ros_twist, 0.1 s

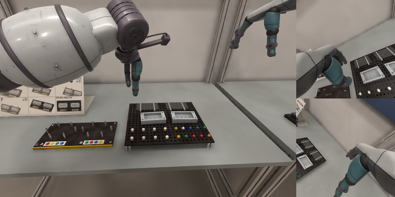R 610 -604 1138, 0 0 -100, 100 0 0, 119, tips 21 -14 152, 30 130 154, 6 130 155. L 732 -175 1004, 0 0 -100, -99 17 0, 56, tips 22 -22 153, 30 -97 155, 6 -100 154. Base. Head -23 31. Camera 263 -35 1244, 79 -34 -52, -39 -92 0

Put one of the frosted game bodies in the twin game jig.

right_twist: {linear: {x: 0.000, y: 0.000, z: 0.000}, angular: {x: 0.00, y: 0.00, z: 0.00}}
right_gripper: {position: 0.119}
right_thumb: {thumb_x: 0.000, thumb_y: 0.000, thumb_z: 0.000}
right_index: {index_x: 0.000, index_y: 0.000, index_z: 0.000}
right_middle: {middle_x: 0.000, middle_y: 0.000, middle_z: 0.000}
left_twist: {linear: {x: -0.075, y: -0.178, z: -0.111}, angular: {x: 0.01, y: 0.00, z: -0.14}}
left_gripper: {position: 0.063}
left_thumb: {thumb_x: -0.007, thumb_y: 0.014, thumb_z: -0.003}
left_index: {index_x: 0.000, index_y: 0.000, index_z: 0.000}
left_middle: {middle_x: 0.000, middle_y: 0.000, middle_z: 0.000}
cmd_vel: {linear: {x: 0.000, y: 0.000}, angular: {z: 0.00}}
head: {pan: 0.00, tilt: 0.00}
